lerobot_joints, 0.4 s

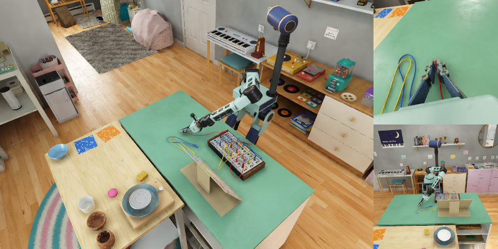R joints -47 73 -51 106 -12 10 101, 593 -128 22, 37 -67 -64, -88 -48 0, 8. Torso joints 345. Base. Camera 1296 1012 1342, -40 -61 -68, -81 59 -6
{"j1.pos": -47.3, "j2.pos": 72.7, "j3.pos": -51.2, "j4.pos": 105.6, "j5.pos": -12.2, "j6.pos": 9.6, "j7.pos": 100.9, "grip.pos": 6, "t1.pos": 345.4, "forward.pos": 0.0, "left.pos": 0.0, "turn_left.pos": 0.0}

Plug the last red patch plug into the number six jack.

{"j1.pos": -46.8, "j2.pos": 71.0, "j3.pos": -50.9, "j4.pos": 106.2, "j5.pos": -12.8, "j6.pos": 9.8, "j7.pos": 99.8, "grip.pos": 0, "t1.pos": 345.5, "forward.pos": 0.0, "left.pos": 0.0, "turn_left.pos": 0.0}
